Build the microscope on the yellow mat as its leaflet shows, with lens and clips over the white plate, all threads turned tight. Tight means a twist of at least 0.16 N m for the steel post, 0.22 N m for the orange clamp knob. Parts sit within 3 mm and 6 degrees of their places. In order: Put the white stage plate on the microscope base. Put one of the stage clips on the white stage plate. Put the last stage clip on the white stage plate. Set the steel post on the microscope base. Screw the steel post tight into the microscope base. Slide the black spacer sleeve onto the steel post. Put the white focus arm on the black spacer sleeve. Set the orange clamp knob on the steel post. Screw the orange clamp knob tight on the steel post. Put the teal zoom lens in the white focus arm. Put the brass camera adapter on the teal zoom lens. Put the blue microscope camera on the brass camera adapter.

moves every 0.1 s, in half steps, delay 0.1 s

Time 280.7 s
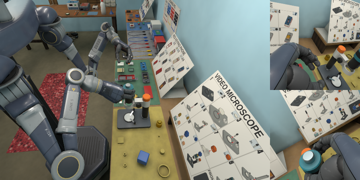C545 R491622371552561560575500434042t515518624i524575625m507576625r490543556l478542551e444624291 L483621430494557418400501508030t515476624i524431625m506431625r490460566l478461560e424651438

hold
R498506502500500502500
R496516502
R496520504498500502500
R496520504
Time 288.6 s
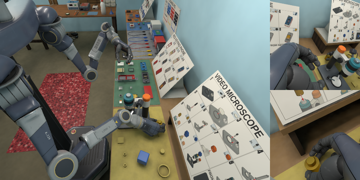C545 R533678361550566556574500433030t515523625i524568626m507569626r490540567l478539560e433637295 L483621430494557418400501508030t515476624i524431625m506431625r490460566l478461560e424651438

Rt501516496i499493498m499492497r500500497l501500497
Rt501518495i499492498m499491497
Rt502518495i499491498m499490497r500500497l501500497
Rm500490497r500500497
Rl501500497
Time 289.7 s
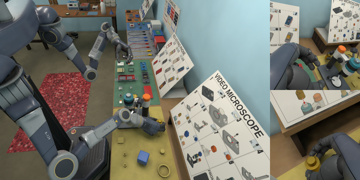C545 R533674361550566556574500433027t516525624i524567626m506568626r491540558l479539553e435635294 L483621430494557418400501508030t515476624i524431625m506431625r490460566l478461560e424651438

R496404502e528460478
R498396502e532454481
R498392504t501518496r500502499l500501499e534450483
R498392504e534450485
R498392502e534448489
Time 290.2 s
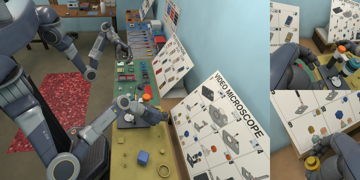C545 R533644362551566556574500433027t515525625i524567625m506568626r490542556l478541551e443623288 L483621430494557418400501508030t515476624i524431625m506431625r490460566l478461560e424651438

R498392502e534446491
R498392502e532444493
R498392504e532440497
R498392504e530440499
R498392502e526442500
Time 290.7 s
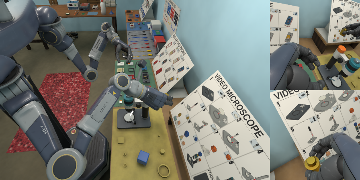C545 R533617362550566556574500433027t515525625i524567625m506568626r490542556l478541551e452606287 L483621430494557418400501508030t515476624i524431625m506431625r490460566l478461560e424651438

R496392504e524440502
R490392504e522438504
R472398508500498498500e516444506
R454408513e510450502
R428432519e506460502
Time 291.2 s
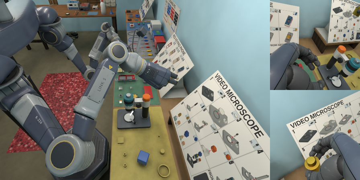C545 R528586363550566556574500433027t515525625i524567625m506568626r490542556l478541551e458589288 L483621430494557418400501508030t515476624i524431625m506431625r490460566l478461560e424651438

R408458522e504474504
R398480526e504486504
R395500528e506492510
R402524526e502494504
R410546524e500502502
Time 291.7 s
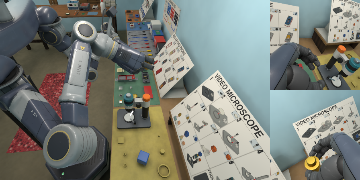C545 R502582369551565556574499433027t515525625i524567625m506568626r490542556l478541551e460583291 L483621430494557418400501508030t515476624i524431625m506431625r490460566l478461560e424650438

R430572519500498502500e496528498
R454592513e488546490
R476604508e480562482
R488606504e472564476
R494600504e470556473
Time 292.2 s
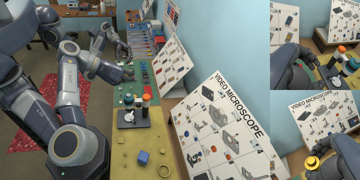C545 R491604371550566556575500434027t515525625i524567625m506568626r490542556l478541551e458594290 L483622430494557418400501508030t515476624i524431625m506431625r490460566l478461560e425651438

R496586504e470544475
R496562502
R496538502
R496518502
hold
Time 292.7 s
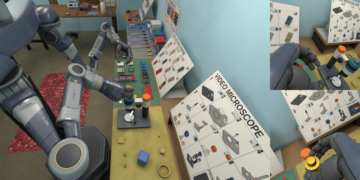C545 R491622371550566557575500434027t515525625i524567625m506568626r490542556l478541551e454602287 L483621430494557418400501508030t515476624i524431625m506431625r490460566l478461560e424651438

hold
hold
R498504504496500504500
R498512504494500506500
R498514504494500504500
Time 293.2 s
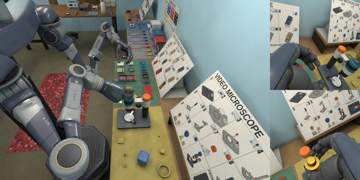C545 R491623371548568555575500434027t515525625i524567625m506568626r490542556l478541551e455601288 L483621430494557418400501508030t515476624i524431625m506431625r490460566l478461560e424651438

R498514504
R498512504
R496512502e490500488
R496512502
R496512502
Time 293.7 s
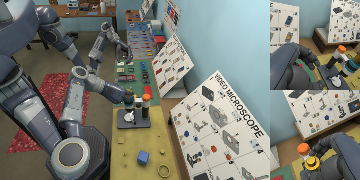C545 R491627371548569554575500434027t515525625i524567625m506568626r490542556l478541551e454602288 L483621430494557418400501508030t515476624i524431625m506431625r490460566l478461560e424651438

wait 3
R498500504
Rt500514497i499493498m500493498r500501499l500501500
Rt500505499i500498499m500498499r500501500
Rt500499500i500501500m500501500r500499500l500499500
Rt500498500i500502500m500502500r500499500l500499500
Rt500497500i500503500m500503500
Rt500496500i500504500m500504500
Rt500492500i500509500m500509500r500499502l501499503
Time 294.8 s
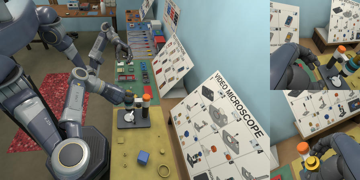C545 R491628371548569554575500434035t515521625i524570625m506571626r490541556l478541551e454603288 L483621430494557418400501508030t515476624i524431625m506431625r490460566l478461560e424651438

Rr500499506
Rt500496500i499506500r500499505l501499506
hold
Rr499501504l500499503
Rl500500502
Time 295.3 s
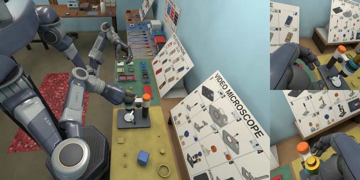C545 R491628371548569554575500434048t515515625i524578625m506579626r490540562l479539557e454603288 L483621430494557418400501508030t515476624i524431625m506431625r490460566l478461560e424651438

Rl500500502
Rr500500502
hold
hold
R492492496r500499501
R484482488
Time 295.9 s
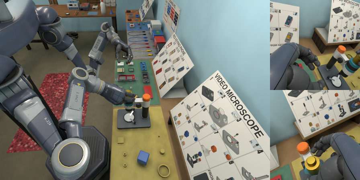C545 R491627371548569554575500434049t515515625i523579625m506579626r490541566l478539559e454603287 L483621430494557418400501508030t515476624i524431625m506431625r490460566l478461560e424651438

R474466478
R471460465498500502500t500496500i500504500m500503500e469478455
R483480450490496506500t500491500i500509500m500509500e445470433
R503506436482492510500e419474421
R521532428478488514500e403476422
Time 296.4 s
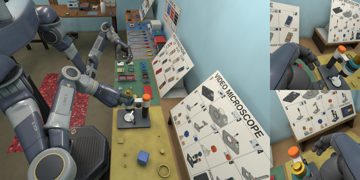C545 R488623356542576549578498437064t515507625i523587626m506587626r490540566l478539559e443597275 L483621430494557418400501508030t515476624i524431625m506431625r490460566l478461560e424651438

R533550427474486518500e413470440
R539556429472486518500e431470455
R539556429472486518500e448474471
R537558429470486517500e466470479
R537558427470486517500e482472490
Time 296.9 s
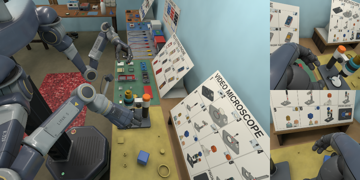C545 R498640335521593531586497449066t515506625i523587625m506588626r490540566l478539559e427588264 L483621430494557418400501508030t515476624i524431625m506431625r490460566l478461560e425651438

R539558427472486518500e498474500
R537556429472486518500e508474502
R535552435474488516500e516484508
R531546445476490514500e522492508
R521534460482492510500e520498508
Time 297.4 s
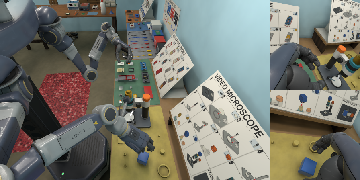C545 R507654317505599511591500459066t515506625i523587625m506588626r490540566l478539559e429582265 L483621430494557418400501508030t515476624i524431625m506431625r490460566l478461560e424651438

R510520476490496506500e512502506
R504508490494498502500e508502502
Re504502502
hold
hold
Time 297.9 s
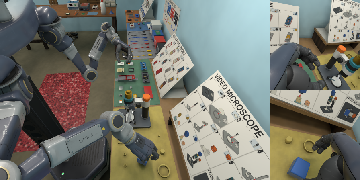C545 R509656313502600505592500462066t515506625i523587625m506588626r490540566l478539559e430582265 L483621430494557418400501508030t515476624i524431625m506431625r490460566l478461560e425651438

hold
hold
R496510504
R498522504
R500534502
R500544504e508530504
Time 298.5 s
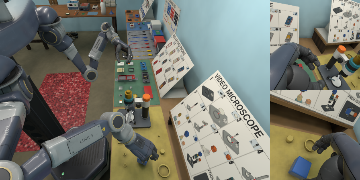C545 R509660314502600505592500461066t515506625i523587625m506588626r490540566l478539559e431586266 L483621430494557418400501508030t515476624i524431625m506431625r490460566l478461560e425651438

R498548504e512530508
R498546504e510532508
R498538504e508530508
R498526504e506522506
R498520504e504518504
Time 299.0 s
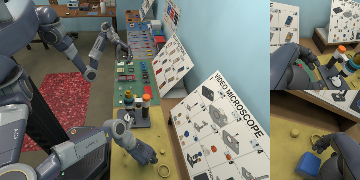C545 R509672314502600505592500461066t515506625i523587625m506588626r490540566l478539559e432592267 L483621430494557418400501508030t515476624i524431625m506431625r490460566l478461560e424651438

R498516504e506510504
Re504504502
hold
hold
Rt500502500i500496500m500496500
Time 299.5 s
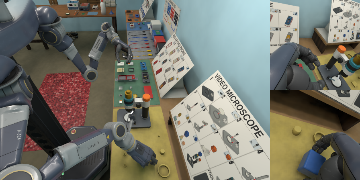C545 R509674314502600505592500462066t515506625i523587625m506588626r490540566l478539559e433594268 L483621430494557418400501508030t515476624i524431625m506431625r490460566l478461560e425651438

Rt500503500i500495500m500495500
Rm500495500
Rt500503500i500495500m500495500
Rt500503500i500495500m500495500
Ri500495500m500494500
Rt500503500i500495500m500494500
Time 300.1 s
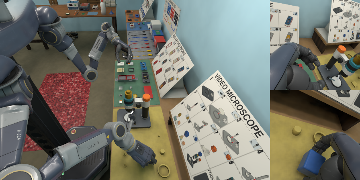C545 R509674314502600505592500462054t515510625i523579625m506580626r490540566l478539559e433594268 L483621430494557418400501508030t515476624i524431625m506431625r490460566l478461560e425651438

Rt500503500i500495500m500494500
Rt500504500i500495500m500494500
Rt500504500i500495500m500500499
Rt500504500i500495500
Rt500501499i500499499m500498499
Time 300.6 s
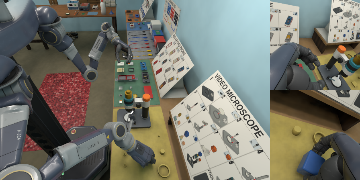C545 R509674314502600505592500461044t515514625i524573626m506575625r490540566l478539559e433594268 L483621430494557418400501508030t515476624i524431625m506431625r490460566l478461560e425651438

Rt501513498i499494498m500491498r500500498l501500499
Rt502524495i499488497m499486497r500500497l501500497
Rt502533492i499484496m499484495
Rr500500497
Rt502532491i498484496m500484495r500500497l501501498
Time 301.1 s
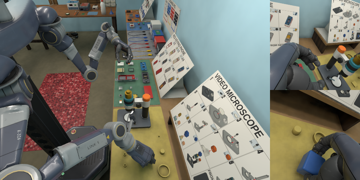C545 R509674314502600505592500462040t515516624i524571625m506571625r490540563l479539556e433594268 L483621430494557418400501508030t515476624i524431625m506431625r490460566l478461560e425651438

Rl501501498
Rr500500497l500501498
R498498502
R498486502r500501497l500500498
R498472504
R494448512500498498500r500501497l500501498
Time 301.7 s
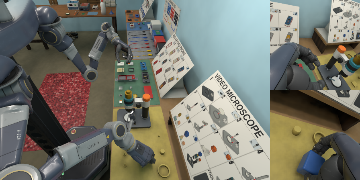C545 R509671314502600505592500461040t515517624i523572625m507572625r490540559l479540553e433592267 L483621430494557418400501508030t515476624i524431625m506431625r490460566l478461560e425651438

R490428526500494500500e504458498
R485418542500490500500e512446502
R481416558500486500500m499483494r500501499l500501499e516448508 Le506500498
R479414566500484500500e518454512
R479412566500484500500e520452516
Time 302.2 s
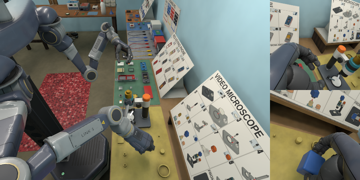C545 R506652324502600506595500470040t515517624i523572625m507572625r490541557l478542551e435579268 L483621430494557418400501508030t515476624i524431625m506431625r490460566l478461560e425651438

R479414566500484502500r499502499e518450514
R479414564500484500500e518462516
R479414564500484500500e520486516
R479414566500484500500e528510518
R479414566500484500500e534514523
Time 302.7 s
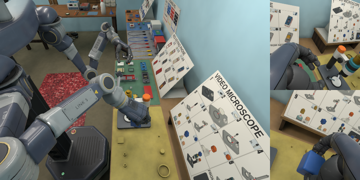C545 R500626344502600506599499486040t515517624i523572625m506572625r489543556l478542551e441571273 L483621430494557418400501508030t515476624i524431625m506431625r490460566l478461560e424651438

R479416566500484502500e540516527
R477424572500484502500e543500535
R475440578500484500500
R473474582500486500500
R475506580500488500500
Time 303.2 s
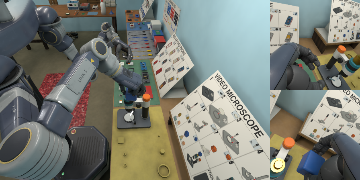C545 R495609361500600506600500500040t515517624i523572625m506572625r489543556l478542551e453568284 L483621430494557418400501508030t515476624i524431625m506431625r490460566l478461560e425651438

R481514560500490500500
R487510538502494500500e516506520
R492506518e504504504
R496502506500498500500
hold
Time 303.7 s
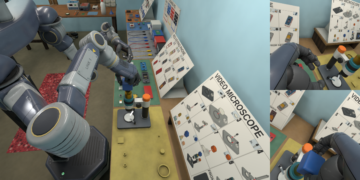C545 R491612372500600506600500506040t515517624i523572625m506572625r489543556l478542551e458568290 L483621430494557418400501508030t515476624i524431625m506431625r490460566l478461560e424651438

hold
hold
hold
R498506502498500498500
R500514502496498498500
R500516502496498498500
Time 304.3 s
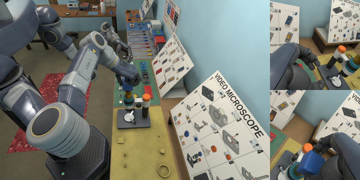C545 R492613372500600505600500506040t515517624i523572625m506572625r489543556l478542551e458569291 L483621430494557418400501508030t515476624i524431625m506431625r490460566l478461560e424651438

R498516502
R496516504
R498514504
hold
hold
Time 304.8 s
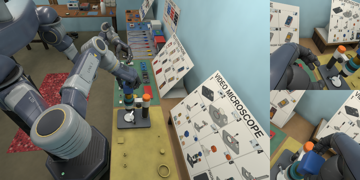C545 R492617372501600504600499507040t515517624i523572625m506572625r489543556l478542551e459571291 L483621430494557418400501508030t515476624i524431625m506431625r490460566l478461560e424651438

R496500502
hold
Rt501524495i499488498m499487495
Rt500508499i500496500m500495499
Rt500499500i500501500m500501500
Rt500498500i500502500m500502500
Rt500497500i500503500m500503500
Rt500496500i500504500m500504500
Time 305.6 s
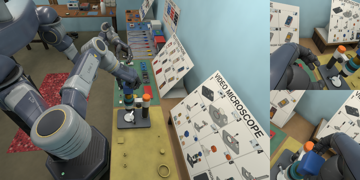C545 R492617372501600504600499507045t515514624i523574625m506574625r489543556l478542551e459571291 L483621430494557418400501508030t515476624i524431625m506431625r490460566l478461560e424651438

Rt500491500i500511500m500512500r500498504l501498503
Rt500494500r500499503l500499503
Rt500497500m500507500r500498507l500499504
Rr500500504l500499502
Rt500501500r500499503l501498504
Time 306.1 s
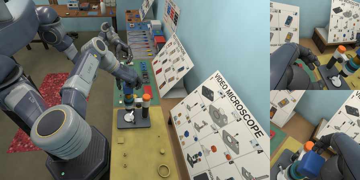C545 R492617372501600504600499507063t515507624i524585625m506585626r490541561l478541554e459571291 L483621430494557418400501508030t515476624i524431625m506431625r490460566l478461560e424651438

Rr500500502
Rr500500502l501499503
Rr500500502
Rr500500502l500500502
hold
R498490502r500499501
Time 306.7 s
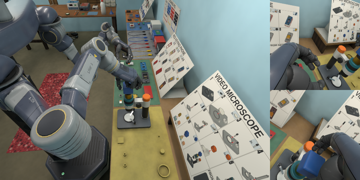C545 R492617372501600504600499507062t515508624i524585625m506585626r490541565l478539559e459571291 L483621430494557418400501508030t515476624i524431625m506431625r490460566l478461560e424651438

R498476502
R496456502e492478496
R494446496t500496500i500504500m500504500
R489464466t500488500i500513500m500513500
R481492434t500487500i500514500m500514500e453530435
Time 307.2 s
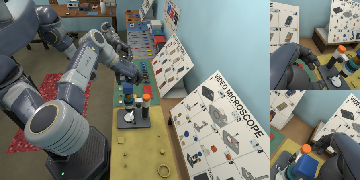C545 R492608371501600504600499507066t515506624i524587625m506587626r490540566l478539560e455566288 L483621430494557418400501508030t515476624i524431625m506431625r490460566l478461560e424651438

R475506414e437546423
R474508406i500503500e419542419
R475508414
R479506428
R485504450498500500500
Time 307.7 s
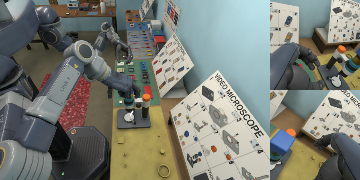C545 R486609345501600504600499507090t515494624i524599626m506599626r490540566l478539560e435576268 L483621430494557418400501508030t515476624i524431625m506431625r490460566l478461560e424651438

R490504472
R494502490
R496500498
hold
hold
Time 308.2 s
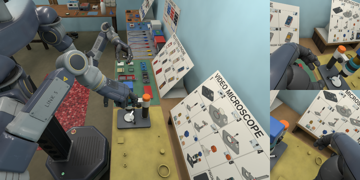C545 R485610340501600503600499507090t515494624i524599626m506599626r490540566l478539560e431579266 L483621430494557418400501508030t515476624i524431625m506431625r490460566l478461560e425651438

hold
hold
hold
hold
hold
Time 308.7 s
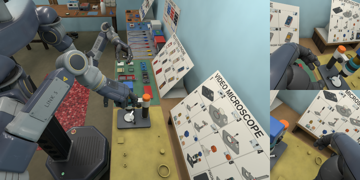C545 R484610340501600503600499507090t515494624i524599626m506599626r490540566l478539560e431579266 L483621430494557418400501508030t515476624i524431625m506431625r490460566l478461560e425651438

hold
hold
hold
hold
hold
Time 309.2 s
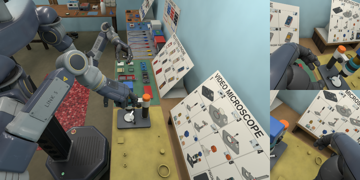C545 R484610340501600503600499507090t515494624i524599626m506599626r490540566l478539560e431578266 L483621430494557418400501508030t515476624i524431625m506431625r490460566l478461560e425651438

done
